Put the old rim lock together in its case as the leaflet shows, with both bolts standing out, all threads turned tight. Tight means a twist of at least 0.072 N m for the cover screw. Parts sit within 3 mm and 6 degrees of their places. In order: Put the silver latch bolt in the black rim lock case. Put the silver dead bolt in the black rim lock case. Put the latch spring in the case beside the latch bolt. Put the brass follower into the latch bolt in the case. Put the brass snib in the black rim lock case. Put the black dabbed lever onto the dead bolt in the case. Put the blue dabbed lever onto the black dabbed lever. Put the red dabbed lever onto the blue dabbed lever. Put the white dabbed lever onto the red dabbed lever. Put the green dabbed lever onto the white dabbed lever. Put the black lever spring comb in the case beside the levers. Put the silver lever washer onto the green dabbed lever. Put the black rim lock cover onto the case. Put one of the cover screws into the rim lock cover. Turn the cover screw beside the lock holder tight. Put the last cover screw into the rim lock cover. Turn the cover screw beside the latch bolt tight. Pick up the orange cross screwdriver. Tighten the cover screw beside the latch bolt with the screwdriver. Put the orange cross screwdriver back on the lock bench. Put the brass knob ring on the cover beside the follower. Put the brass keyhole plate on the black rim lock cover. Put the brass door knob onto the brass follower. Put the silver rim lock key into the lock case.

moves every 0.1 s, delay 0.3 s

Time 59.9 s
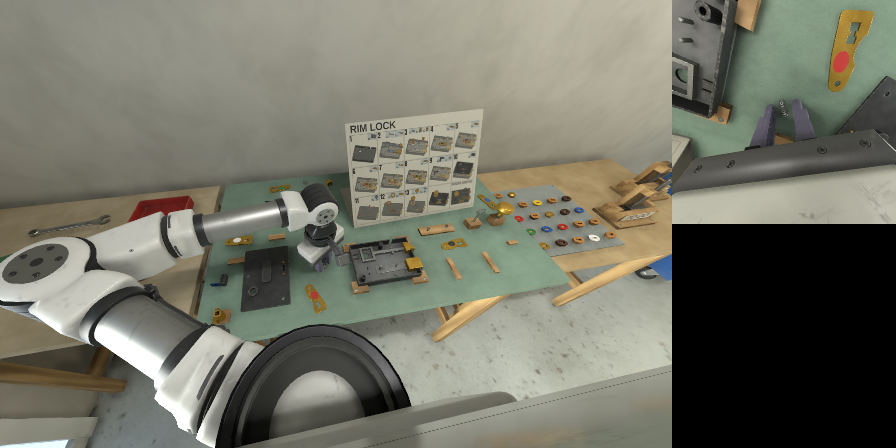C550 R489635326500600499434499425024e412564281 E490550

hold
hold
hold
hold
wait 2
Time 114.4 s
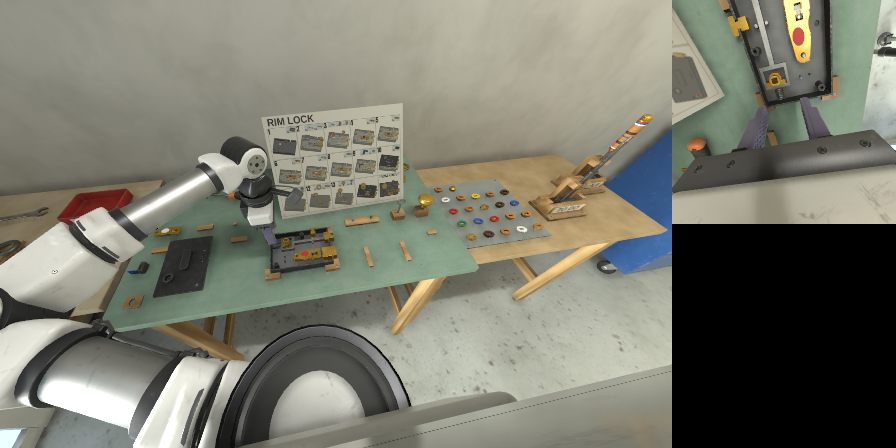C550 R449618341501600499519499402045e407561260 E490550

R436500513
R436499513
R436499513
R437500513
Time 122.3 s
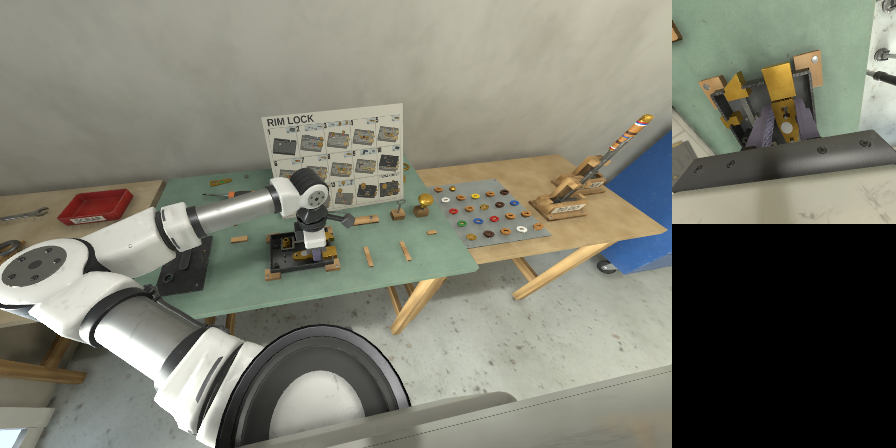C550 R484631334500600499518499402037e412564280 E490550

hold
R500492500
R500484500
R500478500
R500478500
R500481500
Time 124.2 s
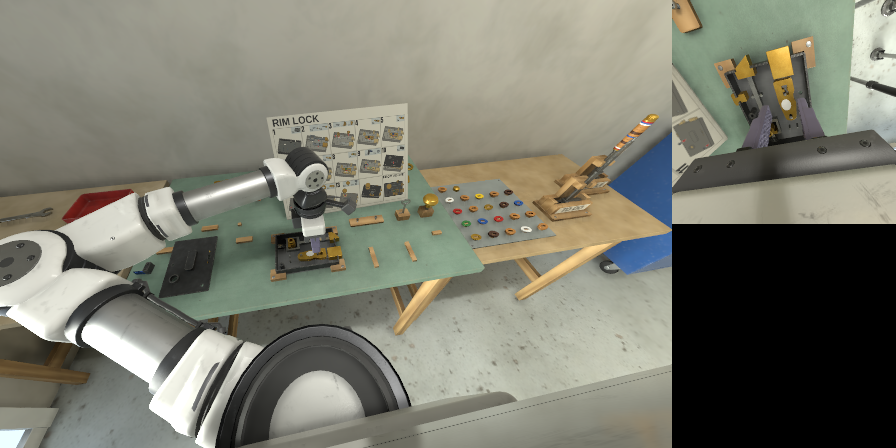C550 R484620334500600499518499402037e414559279 E490550

B509540500
B510543500
B511545500
B511546500
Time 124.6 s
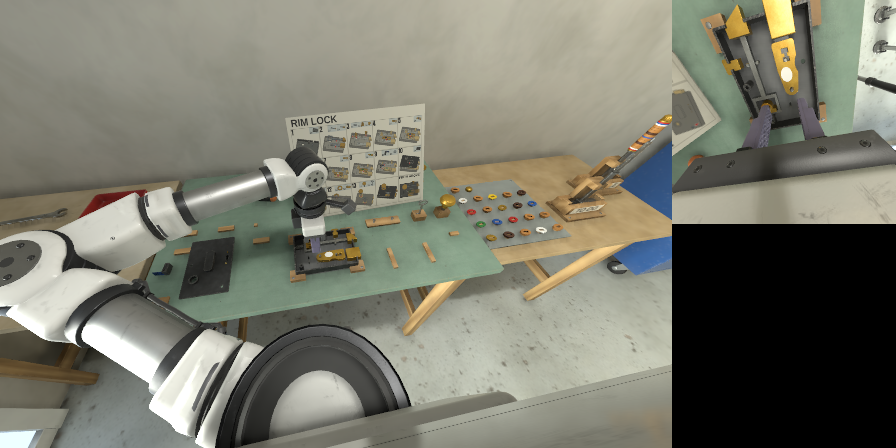C550 R484620334500600499518499402037e413559279 E490550

B511546500
B511545500
B510543500
B510541500
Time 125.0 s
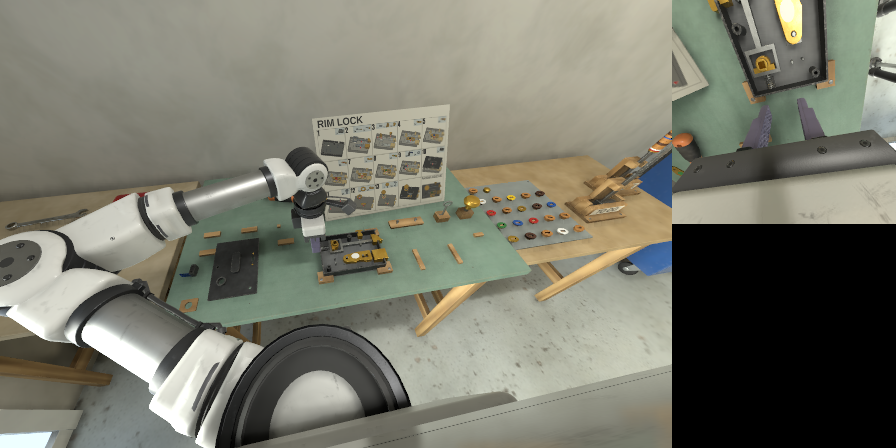C550 R484620334501600499518499402037e415559279 E490550

B509538500
B508534500
B507530500
B506525500
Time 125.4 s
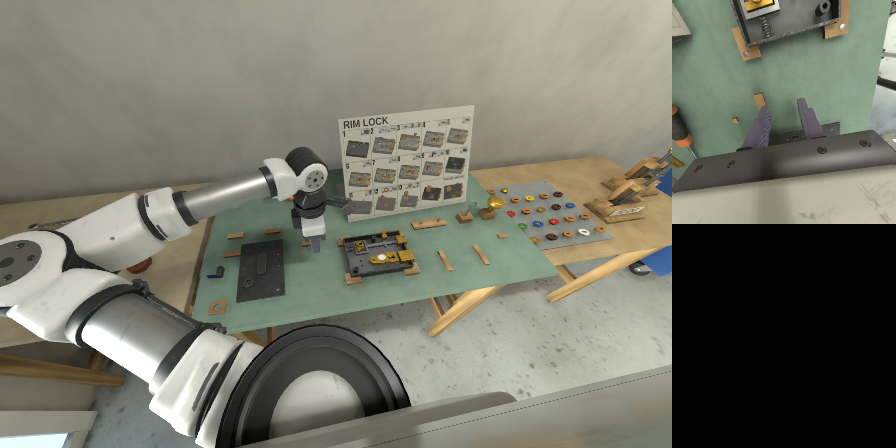C550 R484620334501600499518499402037e414559279 E490550

B504519500
B503513500
B502507500
hold
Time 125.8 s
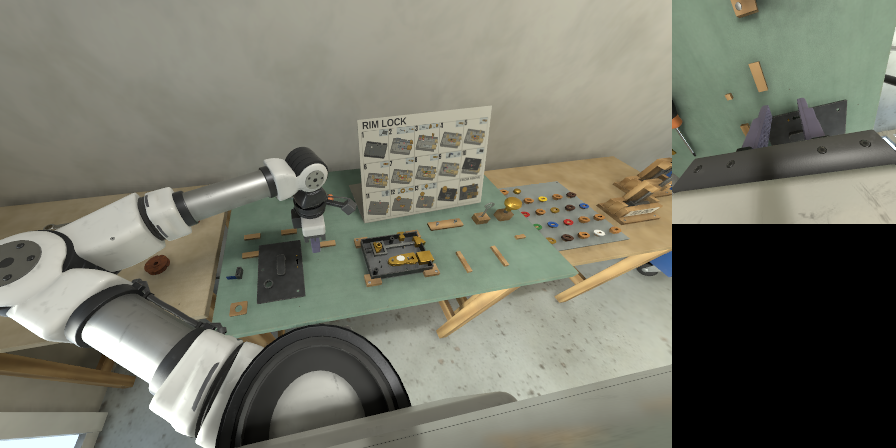C550 R484620334501600499518499402037e413559279 E490550

hold
hold
hold
hold
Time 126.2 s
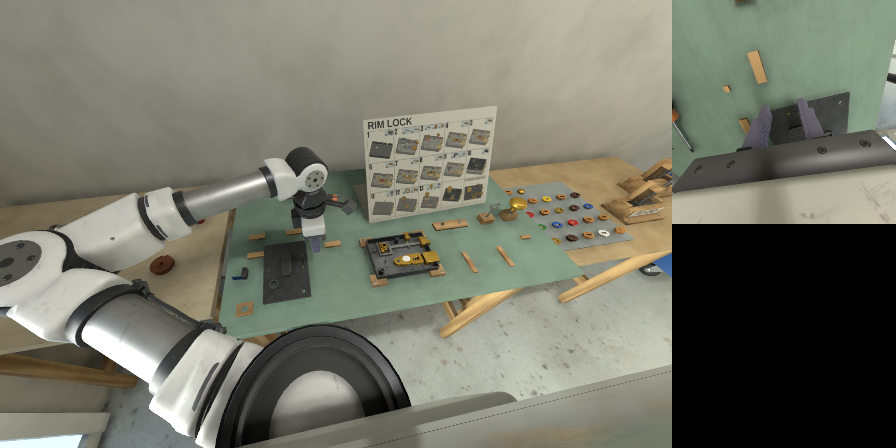C550 R484620334501600499518499402037e412559279 E490550

R498492505500493500500
R495484512500485500508
R491483520500475500500
R489489526500468500500
R488494529500463500500
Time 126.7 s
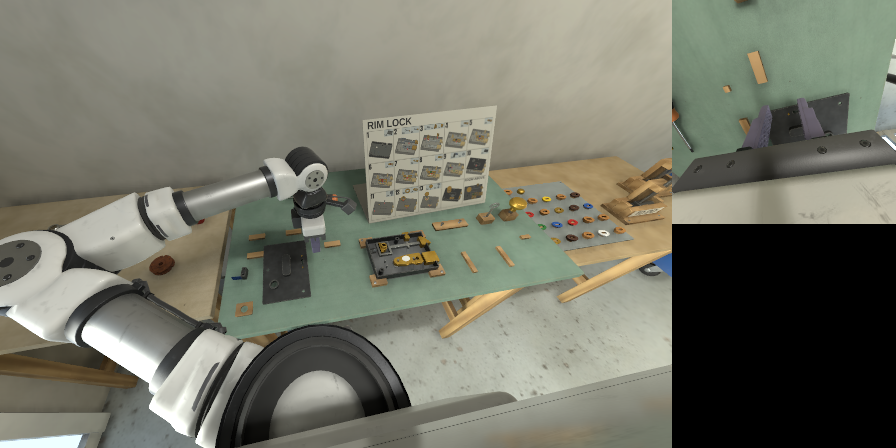C550 R484618335501600499524499403037e413557280 E490550

R487497530500462500500
R487499530500462500500
R487500531500462500500
R487501530500462500500
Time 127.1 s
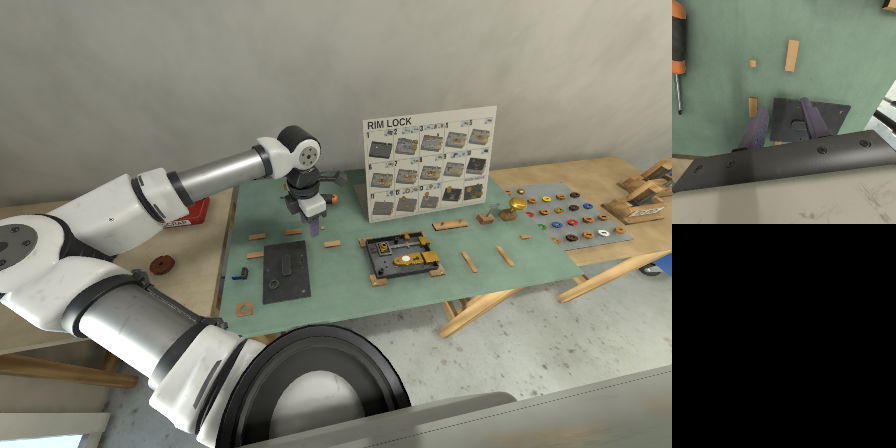C550 R479614345501600499564499423045e415552283 E490550

R487501530500462500500
R487502530500462500500
R487502530501462500500
R487503530501462500500
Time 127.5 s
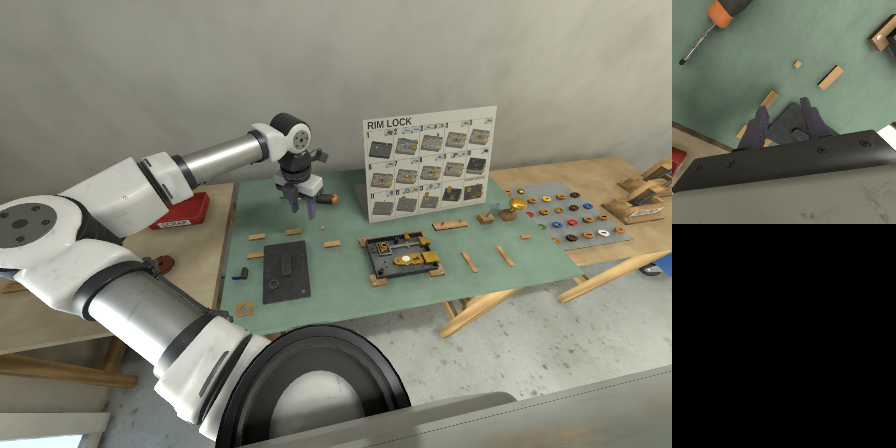C550 R473614359501600498596499472045e418550288 E490550

R487503530500462500500
R487502530500463500500
R487502530500463501500
R487502530500462501500
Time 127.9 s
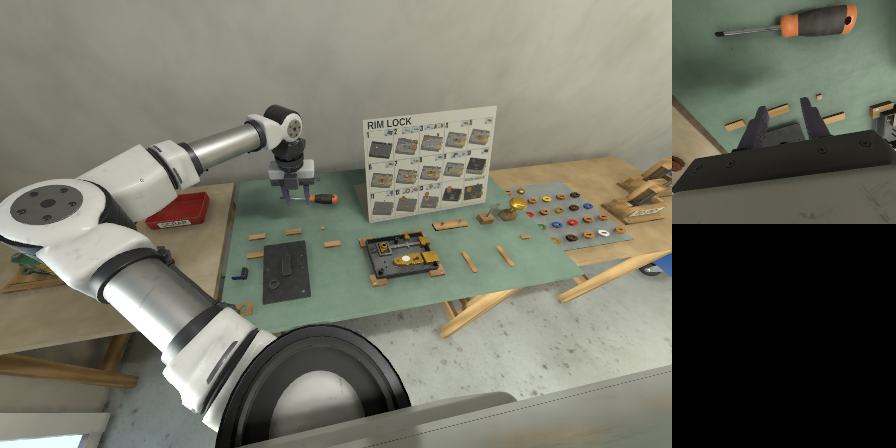C550 R468615371501600499597499525045e422549293 E490550

R487503530500462500500
R487504530500462500500
R487504530500462500500
R487505530500462500500
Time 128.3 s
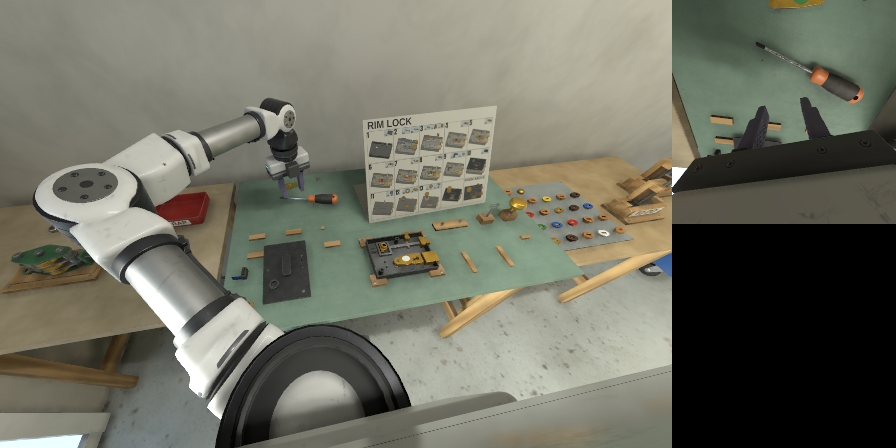C550 R463616382501600499576500565045e427549301 E490550

R487506530500462500500
R487507530500462500500
R487509530500463501500
R488513528500465501500
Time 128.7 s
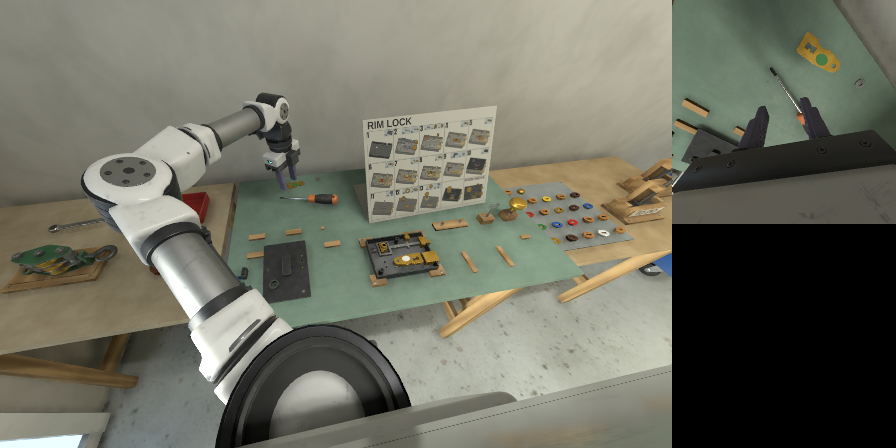C550 R457618395501600499526501597045e434551309 E490550

R490516525500469500500
R492519517500478500500
R496518510501488500500
R498512503
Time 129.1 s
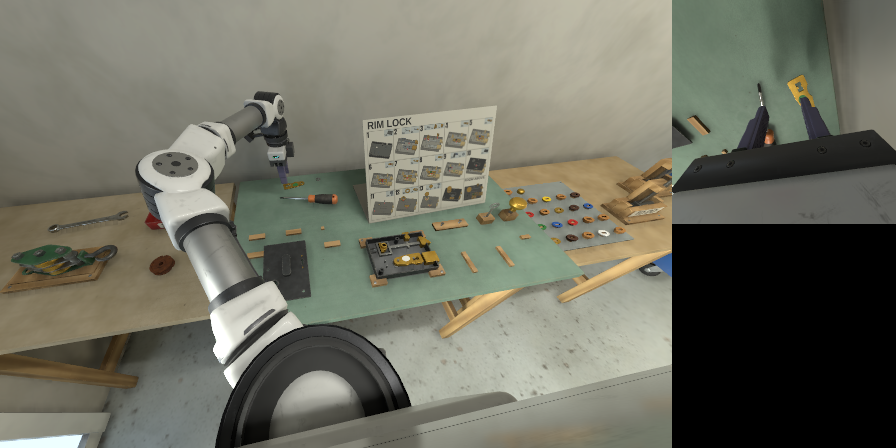C550 R452622405501600499482501598045e442556317 E490550

R500504501500499500500
hold
R501500500500500500500
hold
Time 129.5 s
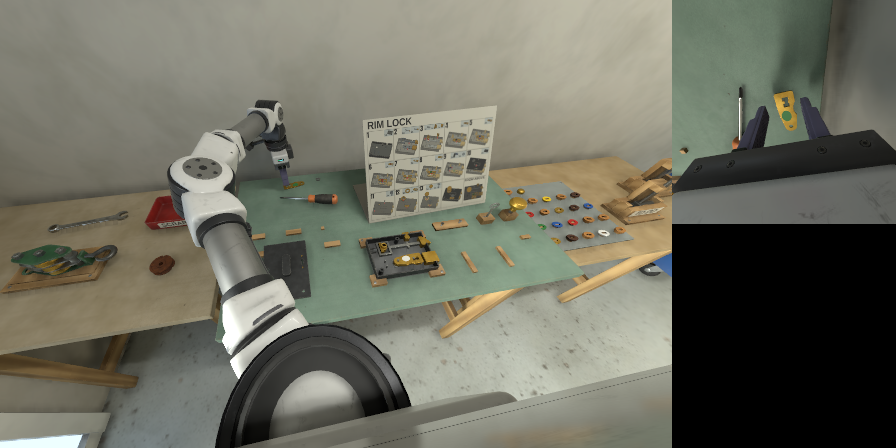C550 R450628409501600500467501594045e443560319 E490550

hold
R500507500500500501500
R500514501
R500518501
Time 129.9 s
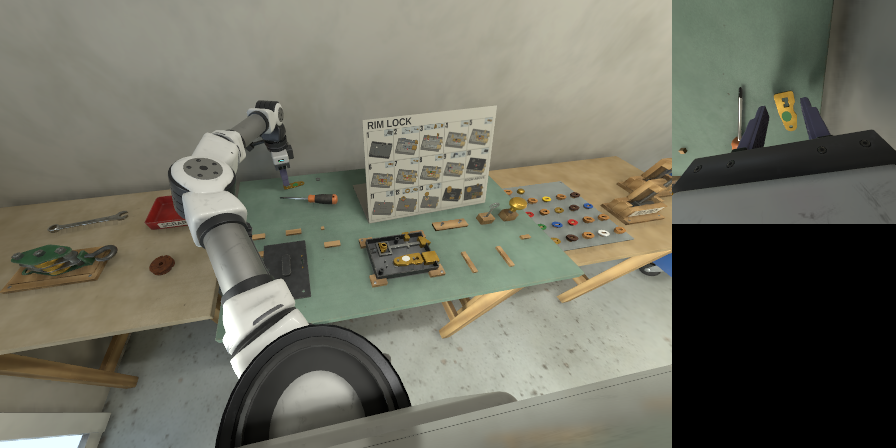C550 R451628409501600500466501594045e443560319 E490550

R500515501
R500511500
R500508500
hold
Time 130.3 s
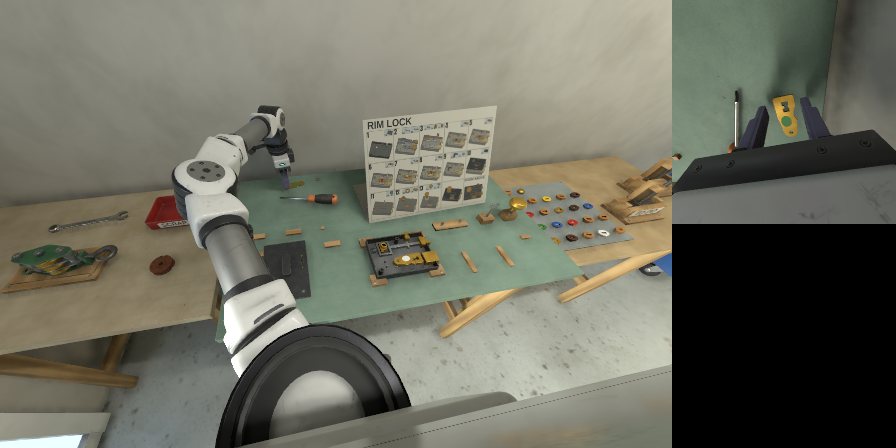C550 R451633409500600499466501594045e444562320 E490550

hold
R500500500500500500460
R500500500500500500460
R500500500500500500460
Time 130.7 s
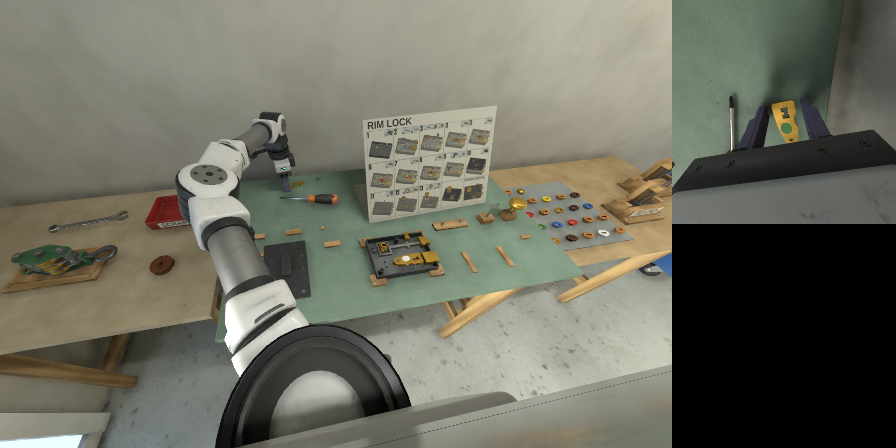C550 R451636409500600499467501594045e444563320 E490550

hold
R500500500500500500463
hold
hold
hold
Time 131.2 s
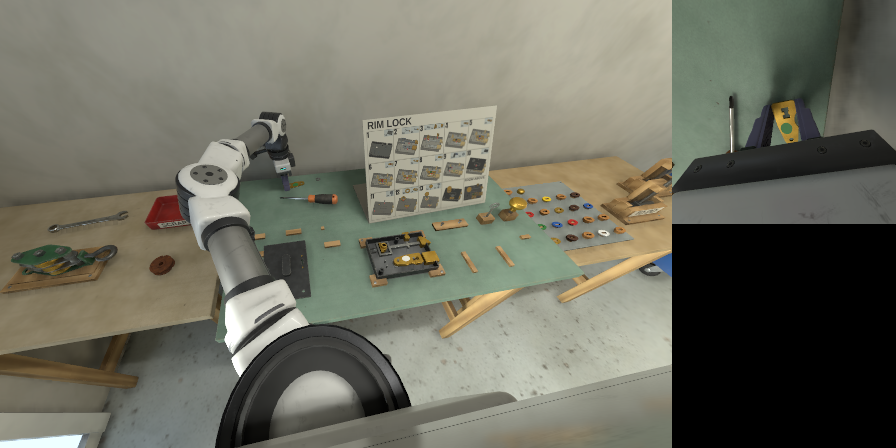C550 R451636409500600499467501594030e444563320 E490550

R500490500
R500477499
R500459499
R502448497500502500500
R512446488500511500500
R524452477500521500500
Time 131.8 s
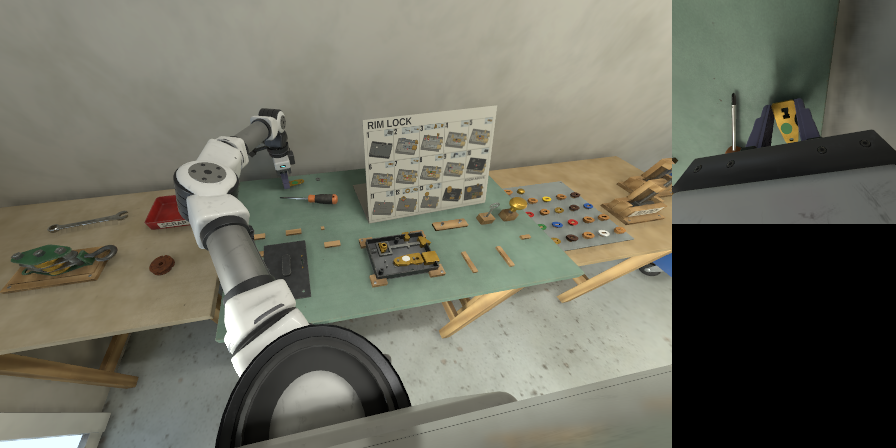C550 R451630409500600499466501594030e444559319 E490550

R535466467500530500500e482475476
R540479461500535500500
R543491458500538500500
R543496458500539500500
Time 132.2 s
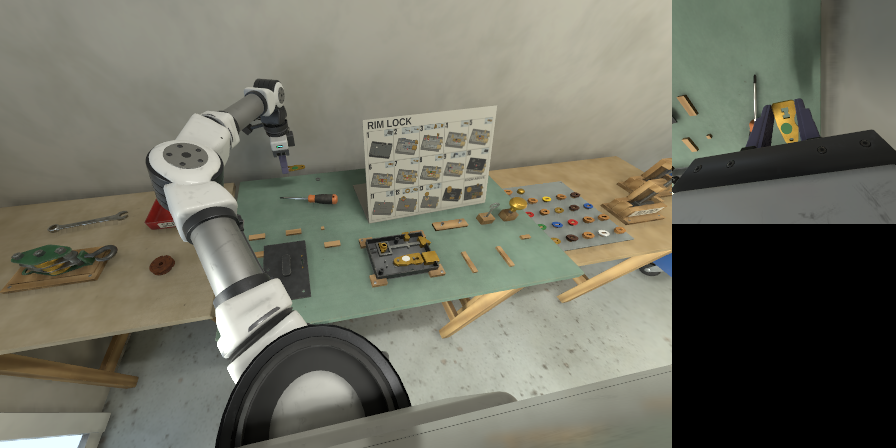C550 R459609401500600500491500600030e440547313 E490550

R543500457499539500500e485502486
R543501458499538500500e486511491
R543501459499538499500e489511494
R543501460500538499500e494506496
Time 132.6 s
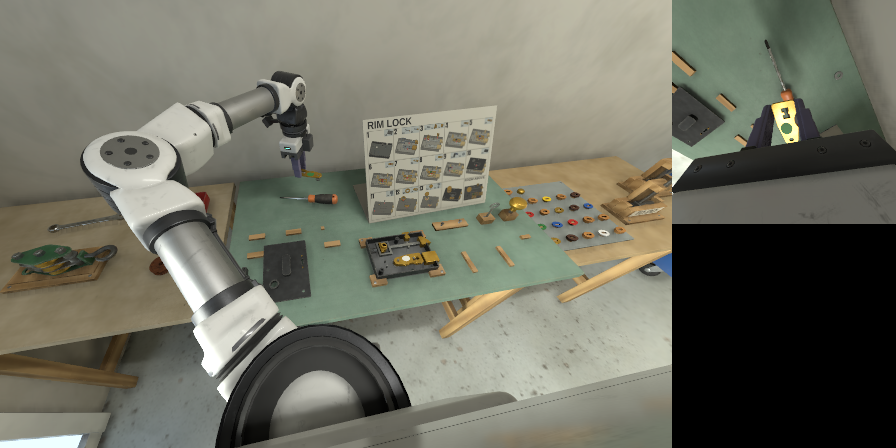C550 R474606387500600501536500593030e433543305 E490550

R543500462500538499500
R542501463500538500500
R542501466499538500500
R542501468500538500500
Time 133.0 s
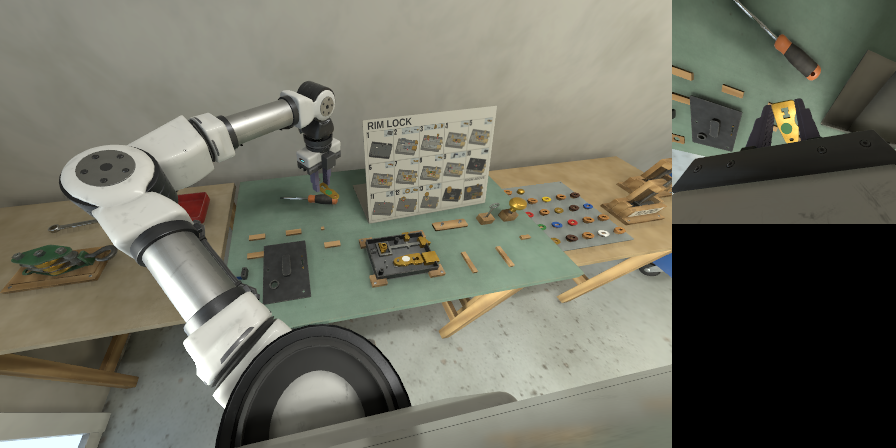C550 R493606369500600501582499557030e431546303 E490550

R541500470500538499500
R540500471500538500500
R540500473499538500500
R540500474500538500500
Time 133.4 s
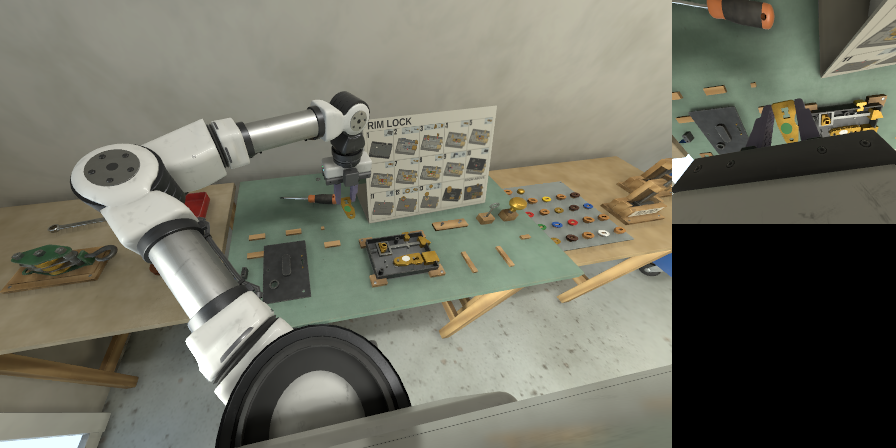C550 R508606358501600500599499514030e433547307 E490550

R540500476500537499500
R539501477500537500500
R539503478500538500500
R539505478500538500500e529512523
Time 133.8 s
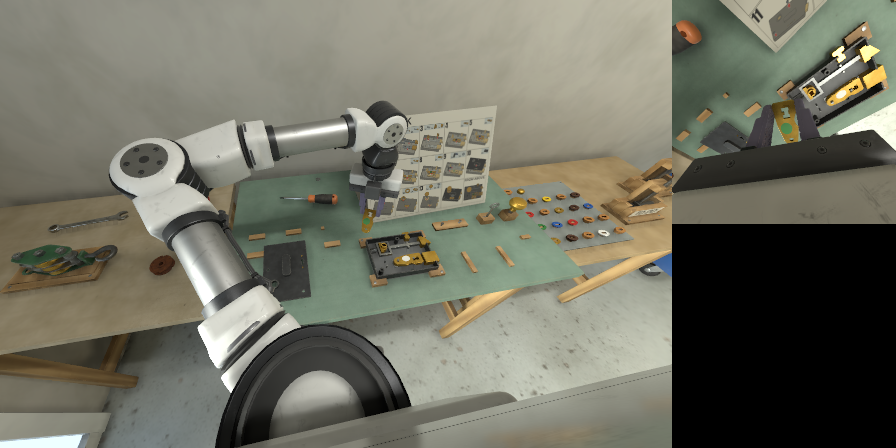C550 R526606346501600500590499456030e441549314 E490550

R538509479500536500500
R536513480500534500500
R531519483500529499500
R525524486500524499500
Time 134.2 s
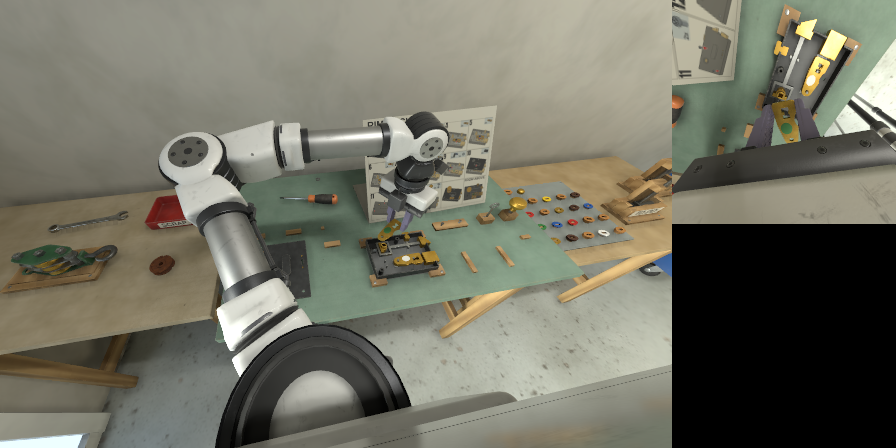C550 R540608338501600499561499421030e452553323 E490550

R517529490500517500500
R512532494500512500500
R507529497500506500500
R503523499
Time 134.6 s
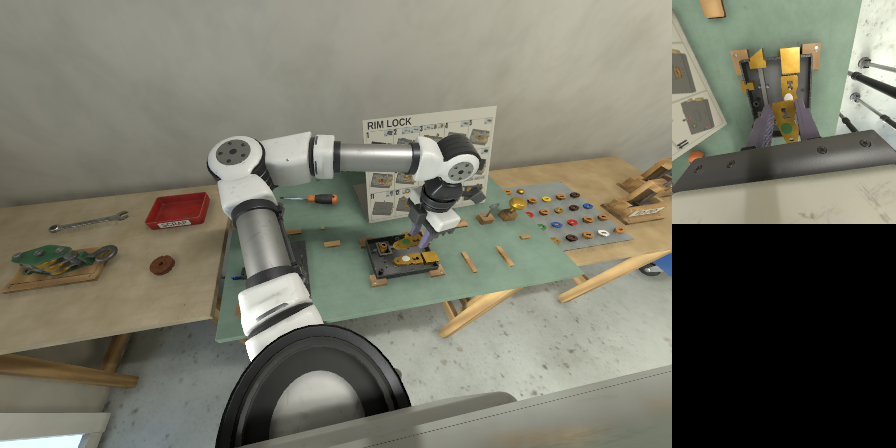C550 R552616332501600499526499403030e461558329 E490550

R500512500
R499505500500500500500
hold
hold
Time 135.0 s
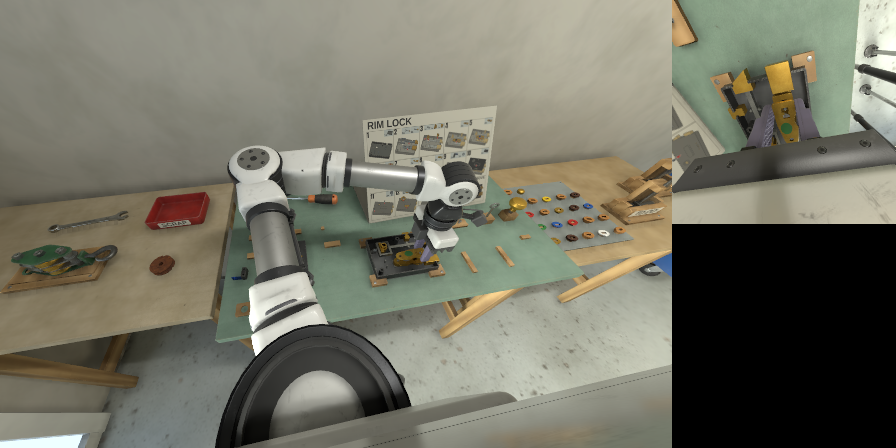C550 R554627330501600499518499402030e463563331 E490550

R500499500
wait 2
R500502500500500501500
R500505501
R500506501500499501500
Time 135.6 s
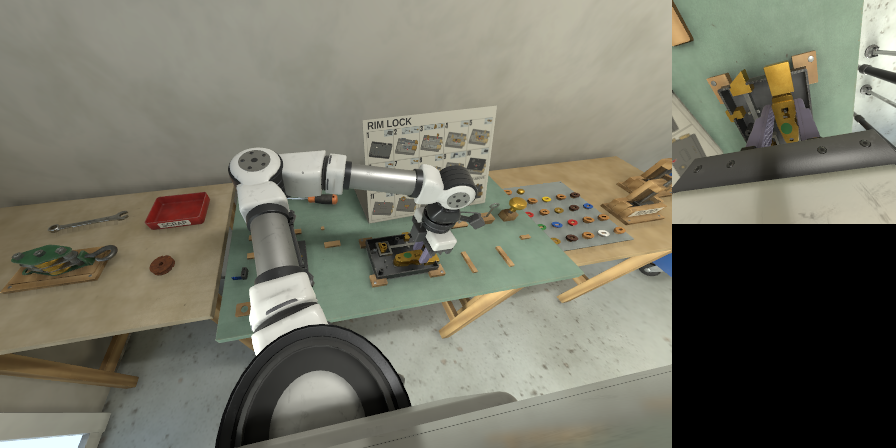C550 R554627330501600499518499402030e463563331 E490550

R499506500
R499506500
R500506500
hold
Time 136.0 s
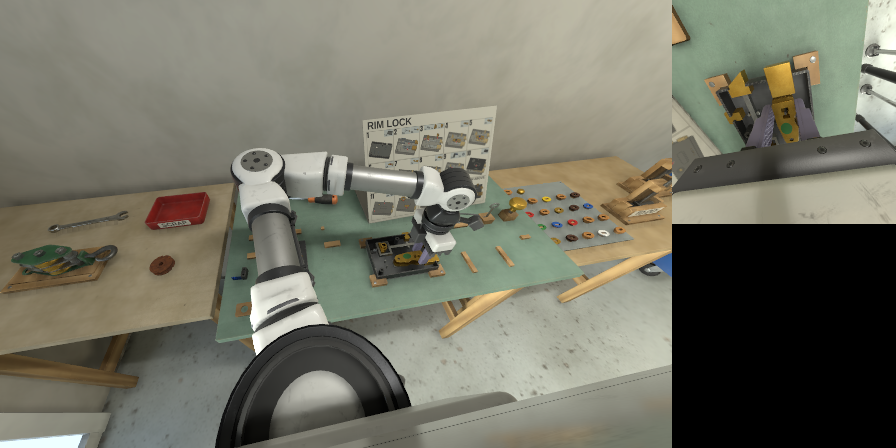C550 R554629330499600499519499402030e464564331 E490550

hold
hold
R500500500500500500510
R500500500500500500507
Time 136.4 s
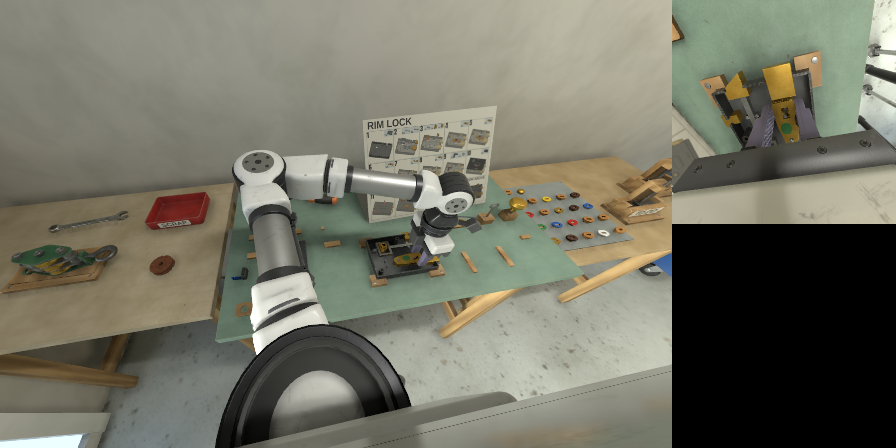C550 R554631330500600499519499402030e464564331 E490550

hold
hold
hold
hold
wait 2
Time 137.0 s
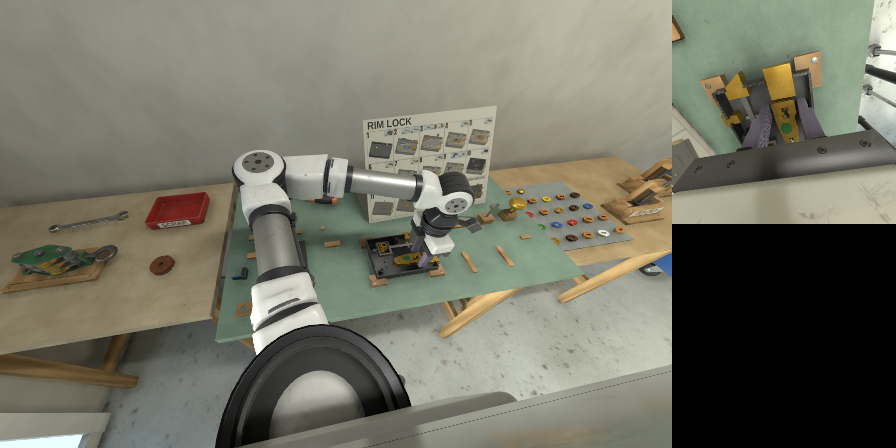C550 R554631330499600499519499402037e464564331 E490550

R500489500
R498479500500499500500
R488471499501491500500
R475473497500482500505
R461480496500472500500
R452489496499465500500
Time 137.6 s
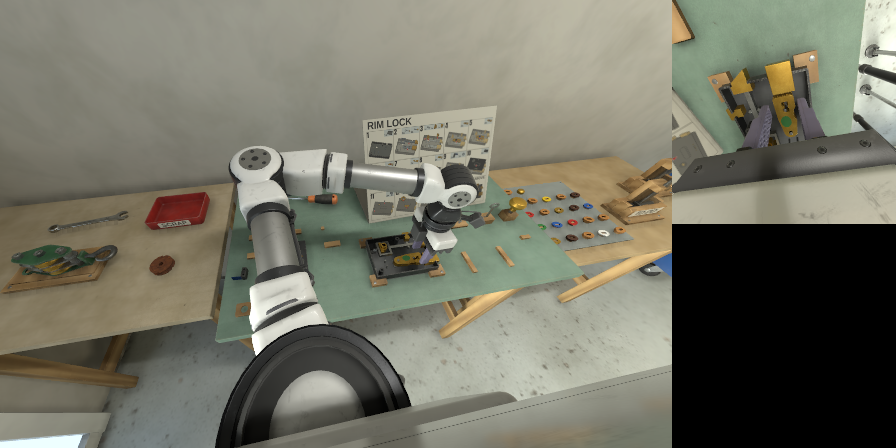C550 R552624330500600499523500403037e462561330 E490550

R448495496499462501500e451494469
R448497495499461501500e453497466
R449498495500461500500e455495461
R448499495500461500500
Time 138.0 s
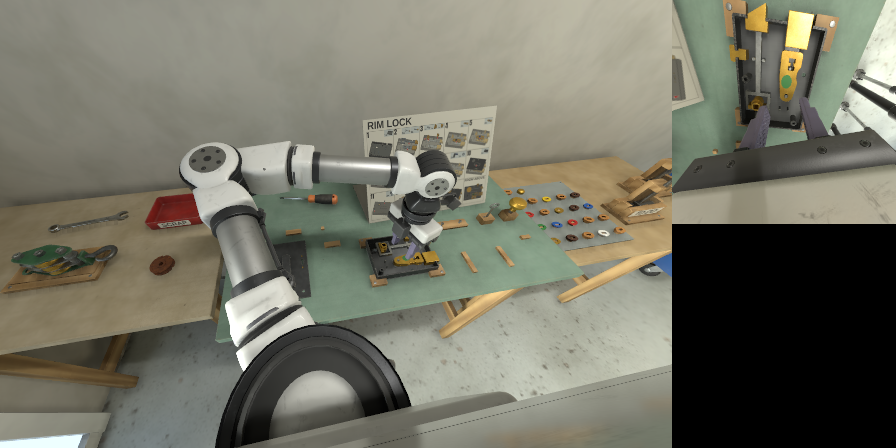C550 R535618329500600499563499422042e445556320 E490550

R448500495500461500500
R448499496500461501500
R448499496500461501500
R448499495500462500500
